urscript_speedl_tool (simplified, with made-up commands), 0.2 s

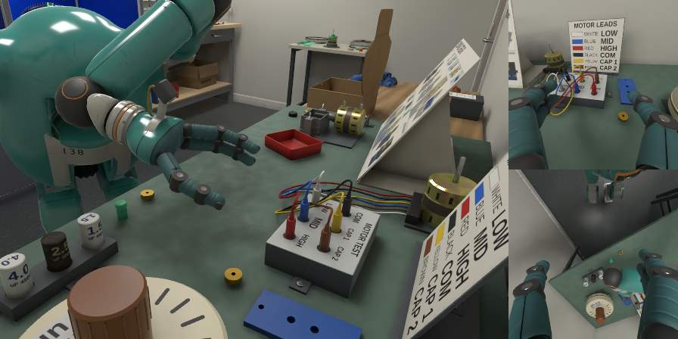R -359 6 576, 0 100 0, 84 0 53, 126, tips 0 -75 146, 12 74 147, -12 74 147. L -20 217 430, 91 29 -28, -32 11 -94, 104, tips 0 61 147, 12 -60 147, -12 -60 147. Base. Camera 338, 2 44 90, 100 -5 0

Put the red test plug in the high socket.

right: speedl(in_tool([0.000, 0.000, 0.000, 0.00, 0.00, 0.00]), a=5)
right: rq_move(0)
right: set_thumb([0.000, 0.000, 0.000])
right: set_index([0.000, 0.000, 0.000])
right: set_middle([0.000, 0.000, 0.000])
left: speedl(in_tool([0.049, -0.005, -0.041, -0.03, -0.14, -0.02]), a=5)
left: rq_move(1)
left: set_thumb([0.000, 0.028, -0.002])
left: set_index([0.000, -0.033, -0.001])
left: set_middle([0.000, -0.031, -0.001])
set_base([0.000, 0.000, 0.00])
